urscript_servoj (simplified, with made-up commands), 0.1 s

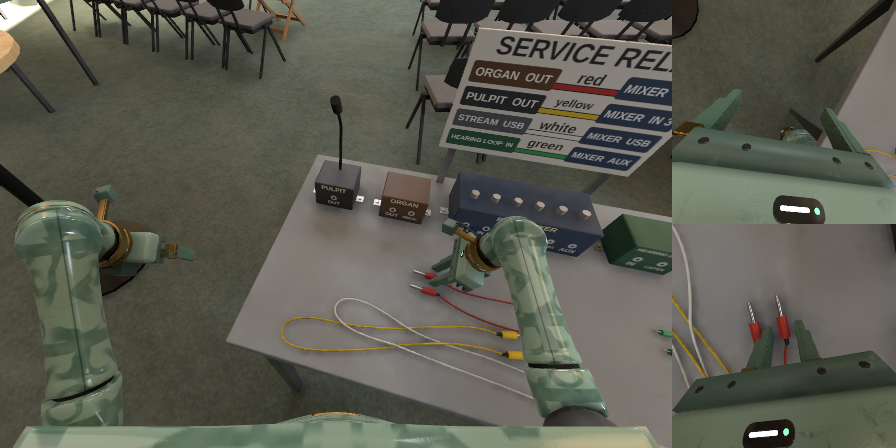R joints 11 13 1 97 74 -115 -26, 431 -235 23, 15 38 -91, 93 -37 0, 30. L joints 8 10 17 123 63 -131 39, 417 354 133, 42 0 -91, -1 -100 -1, 110. Torso joints 408. Base. Head 0 52. Camera 119 0 618, 61 0 -79, 0 -100 0
right: servoj([0.1957, 0.2243, 0.0152, 1.6926, 1.2835, -2.0103, -0.4533])
right: rq_move(185)
left: servoj([0.1310, 0.1780, 0.2886, 2.1451, 1.1080, -2.2897, 0.6766])
left: rq_move(0)
set_torso([0.408])
set_base([0.000, 0.000, 0.0000])
set_head([0.0002, 0.9091])

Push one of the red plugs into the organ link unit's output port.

right: servoj([0.1916, 0.2215, 0.0145, 1.6794, 1.2681, -1.9874, -0.4731])
set_base([0.000, 0.000, 0.0001])
